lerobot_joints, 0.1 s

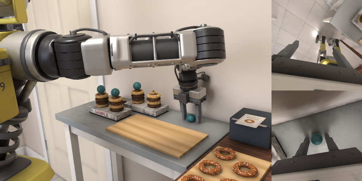R joints 95 69 -113 95 -96 66 -131, 456 -407 858, 13 -5 -99, -37 -93 0, 50. L joints -4 126 31 122 -46 90 -137, 300 269 1140, 0 0 -100, 0 -100 0, 110. Torso joints 400. Base. Camera -439 -580 1233, 88 39 -28, 39 -92 -6
{"right_j1.pos": 94.6, "right_j2.pos": 69.2, "right_j3.pos": -112.7, "right_j4.pos": 94.6, "right_j5.pos": -96.0, "right_j6.pos": 66.3, "right_j7.pos": -131.0, "right_grip.pos": 45, "left_j1.pos": -4.0, "left_j2.pos": 126.5, "left_j3.pos": 31.1, "left_j4.pos": 121.6, "left_j5.pos": -46.3, "left_j6.pos": 89.6, "left_j7.pos": -136.9, "left_grip.pos": 100, "t1.pos": 399.6, "forward.pos": 0.0, "left.pos": 0.0, "turn_left.pos": 0.0}

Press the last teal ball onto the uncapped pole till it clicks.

{"right_j1.pos": 94.7, "right_j2.pos": 69.2, "right_j3.pos": -112.7, "right_j4.pos": 94.6, "right_j5.pos": -96.0, "right_j6.pos": 66.3, "right_j7.pos": -131.0, "right_grip.pos": 45, "left_j1.pos": -3.9, "left_j2.pos": 126.5, "left_j3.pos": 31.1, "left_j4.pos": 121.5, "left_j5.pos": -46.2, "left_j6.pos": 89.6, "left_j7.pos": -137.0, "left_grip.pos": 100, "t1.pos": 399.6, "forward.pos": 0.0, "left.pos": 0.1, "turn_left.pos": 0.0}
